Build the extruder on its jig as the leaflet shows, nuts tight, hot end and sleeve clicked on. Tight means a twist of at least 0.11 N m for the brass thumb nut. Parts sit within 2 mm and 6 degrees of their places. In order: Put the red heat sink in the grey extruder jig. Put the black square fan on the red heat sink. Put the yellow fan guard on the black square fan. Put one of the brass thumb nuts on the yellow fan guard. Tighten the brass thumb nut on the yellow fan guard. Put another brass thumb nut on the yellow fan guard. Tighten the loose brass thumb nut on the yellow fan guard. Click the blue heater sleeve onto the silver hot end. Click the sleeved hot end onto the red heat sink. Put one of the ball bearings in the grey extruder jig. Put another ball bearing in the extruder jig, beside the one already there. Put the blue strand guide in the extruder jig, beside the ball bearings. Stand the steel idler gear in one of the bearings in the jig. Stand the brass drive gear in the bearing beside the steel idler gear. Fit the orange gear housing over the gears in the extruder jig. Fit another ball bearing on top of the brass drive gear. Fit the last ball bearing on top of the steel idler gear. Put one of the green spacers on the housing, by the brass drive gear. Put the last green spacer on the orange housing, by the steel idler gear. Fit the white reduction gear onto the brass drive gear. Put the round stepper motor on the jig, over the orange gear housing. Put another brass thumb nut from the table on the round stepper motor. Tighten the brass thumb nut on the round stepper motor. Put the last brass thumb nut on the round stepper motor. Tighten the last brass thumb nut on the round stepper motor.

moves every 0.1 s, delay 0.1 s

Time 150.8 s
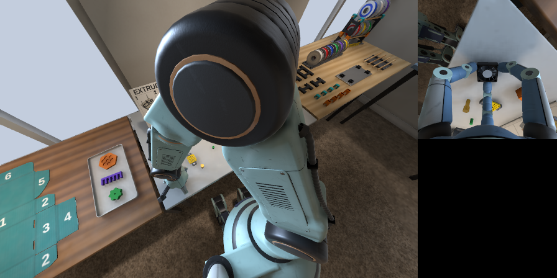C562 R471660281500600500444500583040t500471646i525515646m478513645e511520274 E483561

R520467530500517500500
R529476543500528500500
R536487550500536500500
R541492552500542499500
R543492550500546499500i490490495m507496498
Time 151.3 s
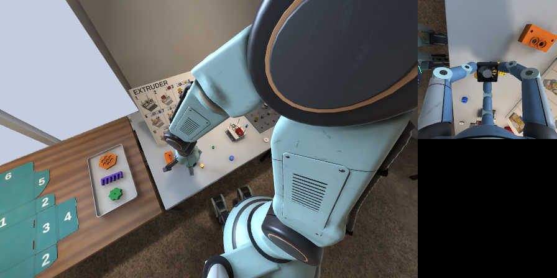C562 R487648303500600499495501600040t500471646i525515646m478513645e528514276 E483561

R546492547500549499500
R549492545501551499500
R552492543501551499500
R552492539501549499500
R555492537500548499500
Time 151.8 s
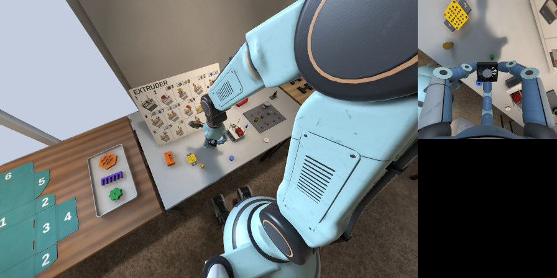C562 R513644327499600499577501563040t500470646i525515646m478513645e539512279 E483561

R555493533500544499500
R553494529501538499500
R550495524501532499500
R538502517500522499500
R525509511500513499500
